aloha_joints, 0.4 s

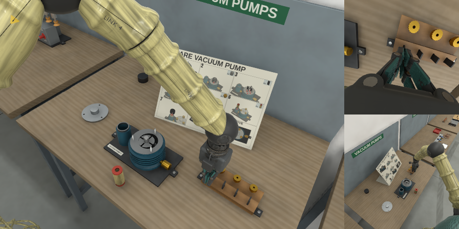R joints 133 12 -31 100 26 -36 129, 669 -583 942, 0 0 -100, -1 -100 0, 3. Torso joints 677. Base. Camera 237 -739 1653, 58 42 -70, 60 -80 2
[2.313, 0.215, -0.542, 1.739, 0.446, -0.634, 2.257, 0.03, 0.677, 0.000, 0.000, 0.000]

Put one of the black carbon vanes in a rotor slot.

[2.342, 0.196, -0.558, 1.746, 0.442, -0.663, 2.261, 0.00, 0.677, 0.000, 0.000, 0.000]
